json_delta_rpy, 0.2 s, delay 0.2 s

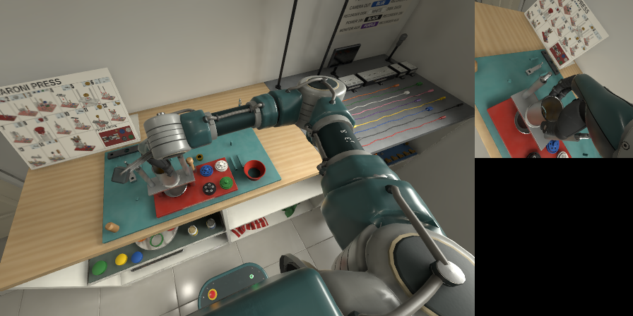R 463 77 187, 1 0 -100, 87 50 0, 47, tips 16 15 124, 24 76 125, 6 76 125, -10 43 56, -22 41 51. Base. Camera 121 -28 643, 53 -20 -83, -36 -93 0

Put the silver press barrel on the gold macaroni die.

{"arm": {"position": {"x": -0.3, "y": -0.8, "z": -4.6}, "grip": 0.34}}
